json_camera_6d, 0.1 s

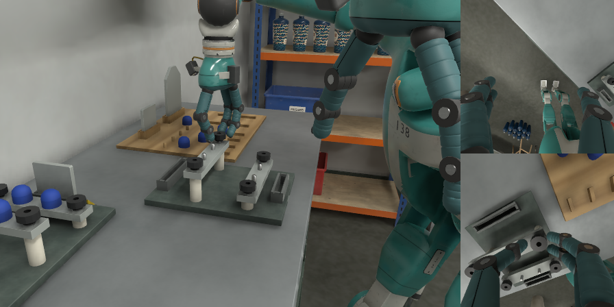R -24 -44 755, -1 93 37, 63 -28 73, 30, tips 0 -24 145, 12 23 147, -12 24 147. L 120 -4 299, -2 93 36, -42 -34 84, 126, tips 0 75 145, 12 -74 147, -12 -74 147. Base. Camera 1180, 2 -93 -36
{"right": {"position": [-0.024, -0.044, 0.755], "rotation": [-0.778, -0.243, 0.579, 0.628, -0.279, 0.727], "gripper": 0.030, "thumb": [0.000, -0.024, 0.145], "index": [0.012, 0.023, 0.147], "middle": [-0.012, 0.024, 0.147]}, "left": {"position": [0.120, -0.004, 0.299], "rotation": [-0.906, 0.141, -0.400, -0.424, -0.337, 0.841], "gripper": 0.126, "thumb": [0.000, 0.075, 0.145], "index": [0.012, -0.074, 0.147], "middle": [-0.012, -0.074, 0.147]}, "base": [0.000, 0.000, 0.000]}

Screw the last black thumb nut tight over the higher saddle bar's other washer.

{"right": {"position": [-0.024, -0.045, 0.755], "rotation": [-0.915, -0.163, 0.369, 0.403, -0.332, 0.853], "gripper": 0.030, "thumb": [0.000, -0.024, 0.145], "index": [0.012, 0.022, 0.146], "middle": [-0.012, 0.024, 0.147]}, "left": {"position": [0.120, -0.003, 0.299], "rotation": [-0.906, 0.141, -0.400, -0.424, -0.337, 0.841], "gripper": 0.126, "thumb": [0.000, 0.075, 0.145], "index": [0.012, -0.074, 0.147], "middle": [-0.012, -0.074, 0.147]}, "base": [0.000, 0.000, 0.000]}
